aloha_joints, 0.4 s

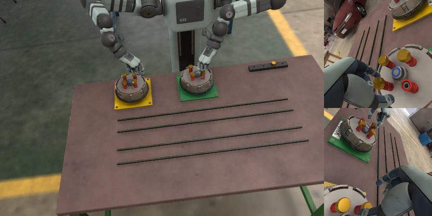R joints 160 68 27 110 49 -36 -101, 435 -305 157, -1 0 -100, 50 87 0, 35, tips 12 6 105, 12 72 106, 5 36 62, -9 34 55. L joints 113 32 83 122 58 7 -45, 438 16 123, 0 0 -100, -69 72 1, 23, tips 12 -17 105, 12 -70 106, 5 -36 62, -8 -34 55. Torso joints 663. Base. Camera 1397 -192 1052, -63 -1 -78, 9 99 -9
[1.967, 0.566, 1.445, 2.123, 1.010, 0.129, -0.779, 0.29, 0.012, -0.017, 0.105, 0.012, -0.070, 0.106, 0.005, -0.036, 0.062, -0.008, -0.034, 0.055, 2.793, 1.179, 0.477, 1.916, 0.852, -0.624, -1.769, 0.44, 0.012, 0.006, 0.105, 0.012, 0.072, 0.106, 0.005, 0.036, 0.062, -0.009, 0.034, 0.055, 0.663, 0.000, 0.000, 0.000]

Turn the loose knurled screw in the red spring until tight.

[1.953, 0.662, 1.455, 2.163, 1.017, 0.108, -0.839, 0.19, 0.012, -0.017, 0.105, 0.013, -0.054, 0.104, 0.005, -0.037, 0.062, -0.008, -0.034, 0.055, 2.785, 1.174, 0.479, 1.912, 0.846, -0.625, -1.767, 0.44, 0.012, 0.006, 0.105, 0.012, 0.072, 0.106, 0.005, 0.036, 0.061, -0.009, 0.034, 0.054, 0.664, 0.000, 0.000, 0.000]
